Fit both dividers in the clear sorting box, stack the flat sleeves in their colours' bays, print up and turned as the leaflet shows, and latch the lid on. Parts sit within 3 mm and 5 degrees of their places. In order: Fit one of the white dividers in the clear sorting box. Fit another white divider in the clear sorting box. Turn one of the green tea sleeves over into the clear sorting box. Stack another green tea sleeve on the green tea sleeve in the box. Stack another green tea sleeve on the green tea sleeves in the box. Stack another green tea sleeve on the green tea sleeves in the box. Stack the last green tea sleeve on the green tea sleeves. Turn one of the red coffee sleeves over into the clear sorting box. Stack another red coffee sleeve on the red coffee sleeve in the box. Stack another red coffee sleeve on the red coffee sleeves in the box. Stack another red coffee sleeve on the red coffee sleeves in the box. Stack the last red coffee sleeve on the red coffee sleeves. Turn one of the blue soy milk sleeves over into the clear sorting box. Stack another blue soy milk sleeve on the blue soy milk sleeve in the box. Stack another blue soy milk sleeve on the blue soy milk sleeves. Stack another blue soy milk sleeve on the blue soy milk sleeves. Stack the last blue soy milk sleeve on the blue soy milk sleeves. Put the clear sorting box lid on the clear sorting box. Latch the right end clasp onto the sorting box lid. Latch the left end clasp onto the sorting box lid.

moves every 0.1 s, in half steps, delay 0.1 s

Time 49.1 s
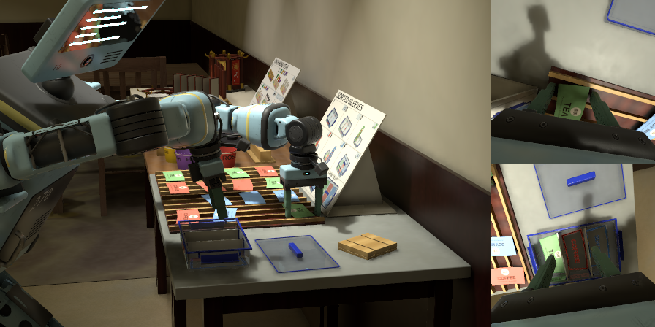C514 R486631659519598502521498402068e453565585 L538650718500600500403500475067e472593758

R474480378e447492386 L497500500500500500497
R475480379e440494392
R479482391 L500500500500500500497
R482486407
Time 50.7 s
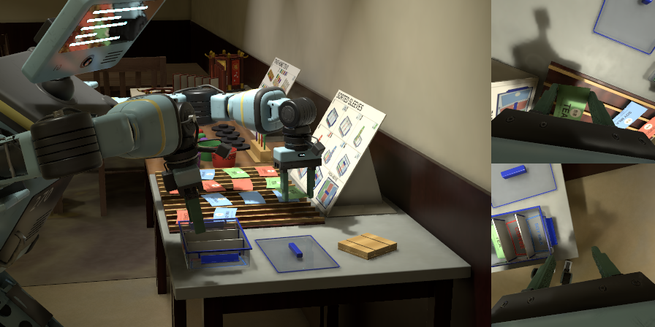C514 R477624617519598502521498402068e432565547 L533636714502600499407502463056e471587761

L440486453495446497500e489492522
L439490452495444497500e489488519
L440490453493446495500e493492513
L440490453493446495500
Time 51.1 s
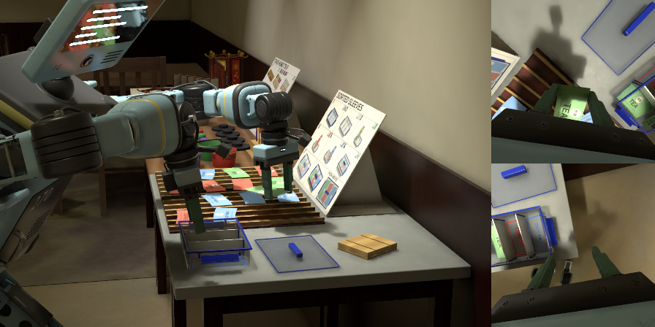C514 R477623617519598502521498402068e432565547 L520633705507600497429502430056e469585766

L440490453495444497500
L441488455495444497500
L441488455493444495500
L441488455493446495500
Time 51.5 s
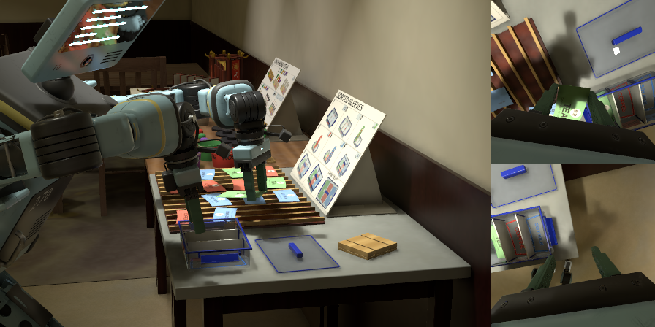C514 R477624617519598502521498402068e432565547 L507630695512599497463501407056e469584766

L441490455495446497500e512486473
L441490455496446495500e513484469
L446490458496450495500e514486466
Re497494500 L454494465495456497500e509490470
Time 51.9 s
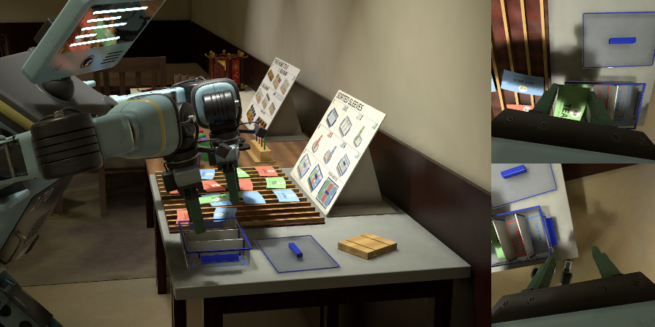C514 R477624617519598502521498402068e432565547 L495628685517599499502499400056e471582761

L470508478496470498500
L486522488497486500500
L495520497
hold
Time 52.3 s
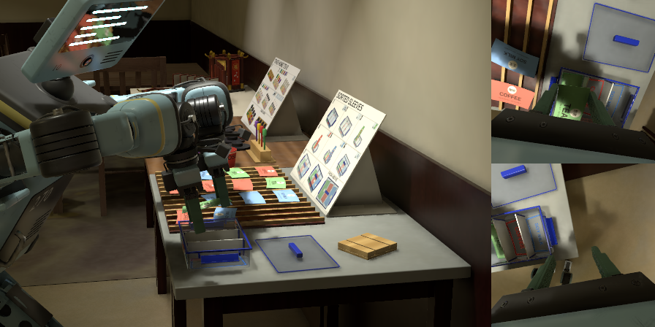C514 R477624617519598502521498402068e431564547 L489630680518598500520496402056e473582757

L500500500500500500500
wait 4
L507514499502500499500
L512526498502502496500
L509536498
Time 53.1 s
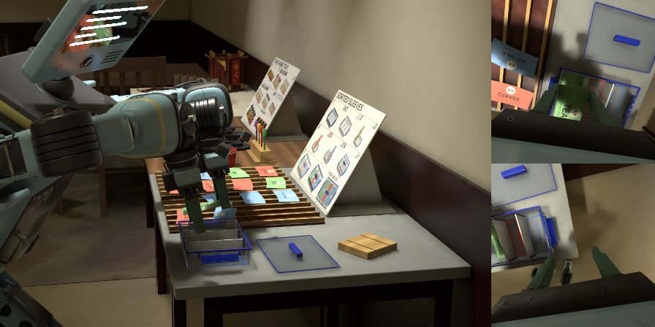C514 R477623617519598502521498402068e431564547 L490631680519598501520497402056e473583756

L503536500
L500532500
L500522500
L500512500
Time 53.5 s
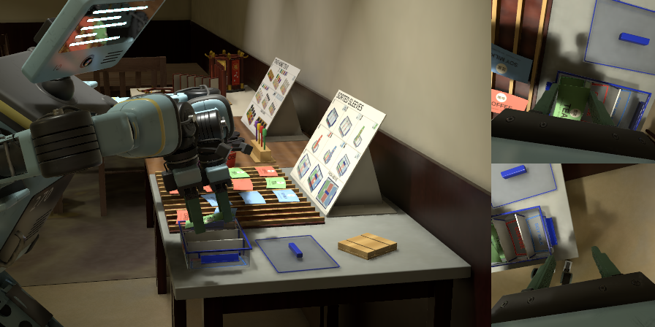C514 R477624617519598502521498402068e431564547 L491639680520598501519497402056e473587756

L500504500500500500512
hold
hold
hold
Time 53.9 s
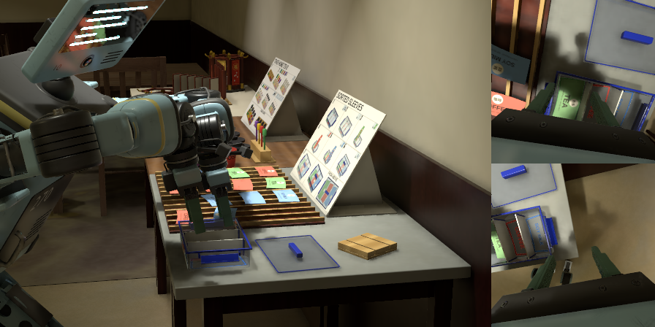C514 R477624617519598502521498402068e431564547 L491640680520598501519497402068e473588756

hold
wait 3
L498480501
L502460509500496500500
L512462541498486501500e484478538
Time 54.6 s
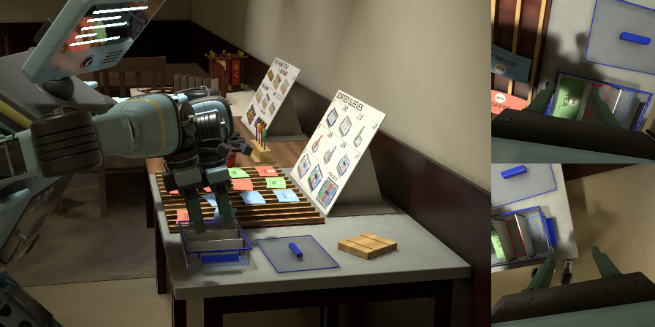C514 R477624617519598502521498402068e431564547 L491637680520598501519497402068e473587756

L522476579497474502500e470484568
L528490606495464504500
L531498616497460505500
L532502620497458505500
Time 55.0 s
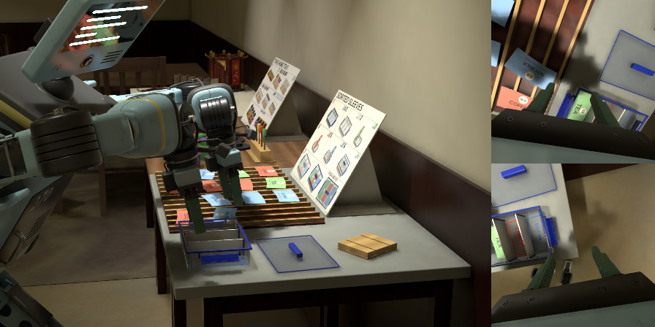C514 R477624617519598502522498402068e431564547 L496633698518598502540495408068e467584768

L533502622497458505500
L533504622497458505500e444500565
L534502619495460504500
L534500619495460504500
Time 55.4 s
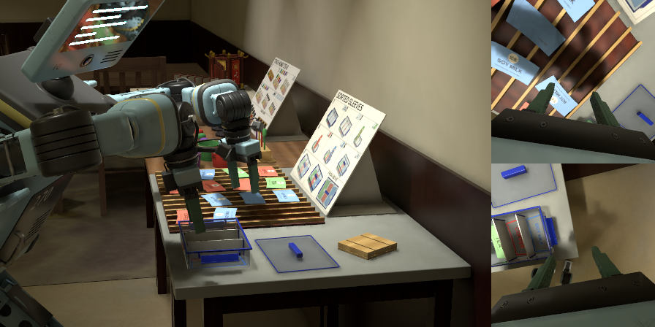C514 R477623617519598502522498402068e431564547 L503633725513599504566495425068e455586785

L532502620497458505500
L532502620498458504500
L534502619497458502500
L535502621495458504500
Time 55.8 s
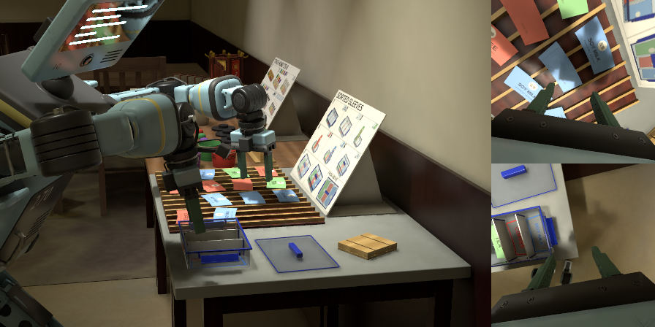C514 R477624617519598502521498402068e431564547 L510634751508600504586495449068e445587794

L534502619497460505500e480498513
L532502620497460505500e494496505
L534500619497458502500e498496501
L534500619497458502500e512496493
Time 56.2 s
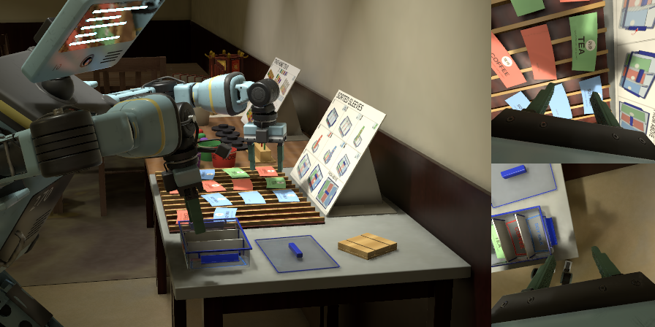C514 R477624617519598502521498402068e431564547 L516634777503600502598497478068e441587797

L534504616498460504500e525498483
L529520597498466504500e527502479
L522536572500476503500
L514540540500486500500
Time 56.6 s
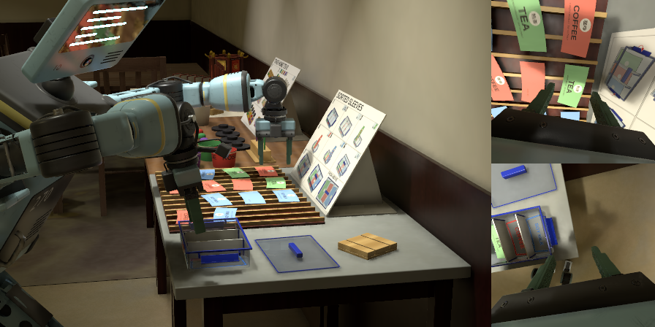C514 R477624617519598502521498402068e431564547 L522637800500600500600500506068e445587794

L507538515
L503522500
L502506499
hold
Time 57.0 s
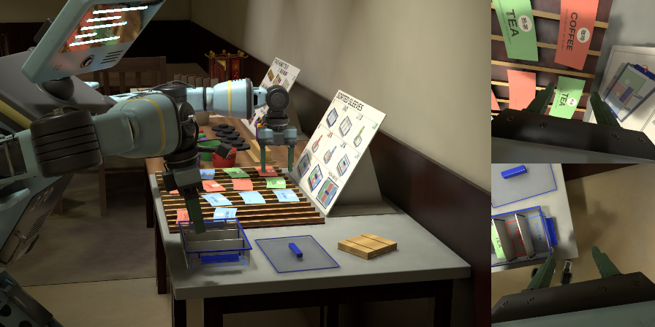C514 R477624617519598502521498402068e431564547 L524643803500600500599500510068e448589792

hold
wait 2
L494512505
L489524509500498500500
L491528507
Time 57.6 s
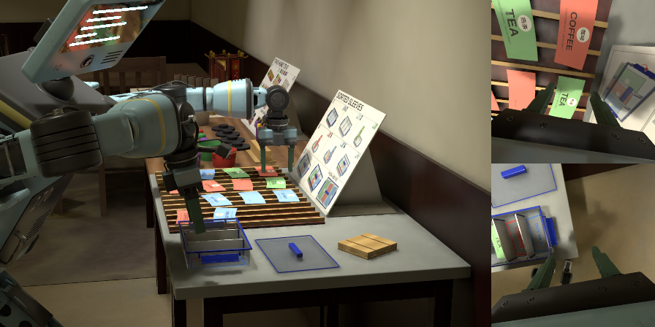C514 R477624617519598502521498402068e431564547 L523644804500600500600500510068e447590793

L495526504
L498522501
L500516500500500500497
L497508500
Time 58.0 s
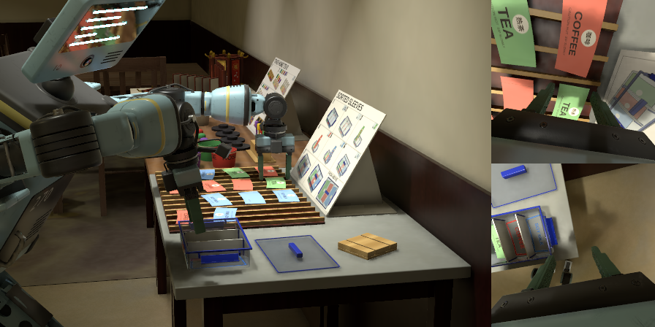C514 R477624617519598502521498402068e431564547 L522650805500600500599500511068e446592794

L496502498500500500497
hold
L499500498500500500497
hold
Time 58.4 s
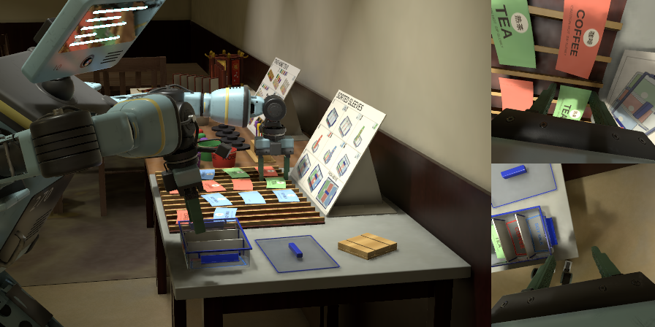C514 R477624617519598502521498402068e431564547 L521651804500600500599500511062e445592794

L500500500500500500497
hold
L500500500500500500497
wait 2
L500478500500500500496
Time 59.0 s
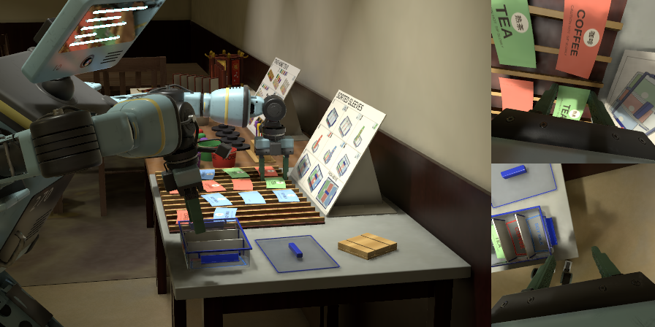C514 R477624617519598502521498402068e431564547 L521651804500600500599500511056e445592794

L499454496500502500508
L494432477502508499500
L487426452502516499500
L479446419502528499500e477478516
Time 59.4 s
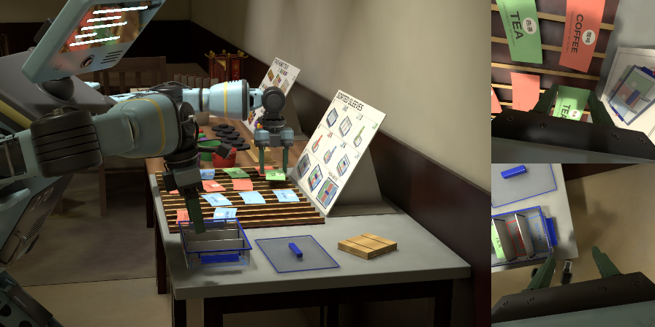C514 R477624617519598502521498402068e431564547 L521642802501600500600499508056e444589795

L471472393503536498500
L468488380503540498500
L468492377503542498500
L468492377503542498500
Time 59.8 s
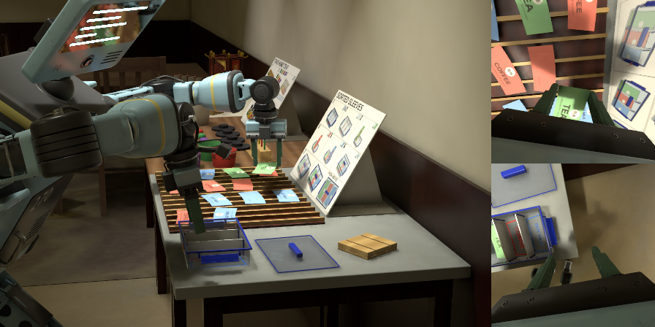C514 R477624617519598502521498402068e431564547 L516634781504600503599497484056e440587798

L467492375503542498500
L467492375502540496500e522494485
L469494374502542496500e531490478
L468492377503542498500e539494472
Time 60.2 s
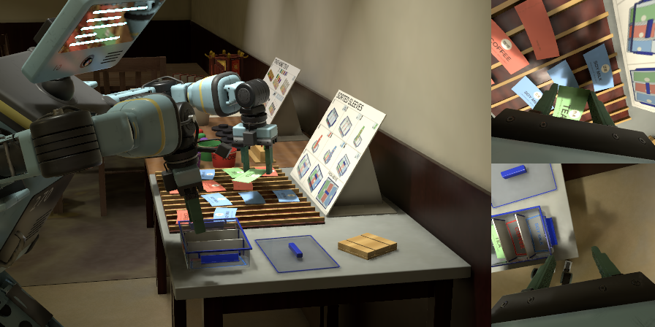C514 R477623617519598502521498402068e431564547 L509632755507600504589495454056e442587796

L468492377503540498500e545496464
L470490378503540498500e552492453
L470492378503542498500e554486446
L468492377503542495500
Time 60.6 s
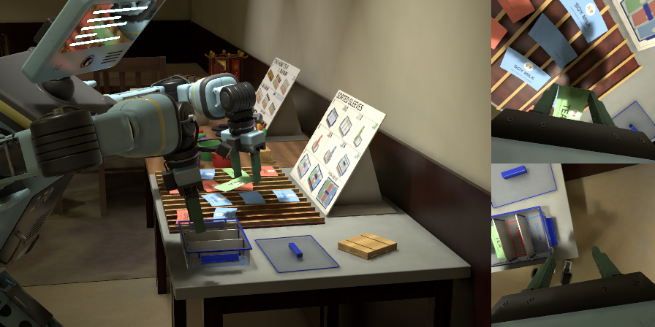C514 R477623617519598502521498402068e431564547 L502630728511599504571495429056e452585788

L468490377503540495500
L468492377503540498500
L471492380503540498500e554488414
L473494389502538496500e545488415
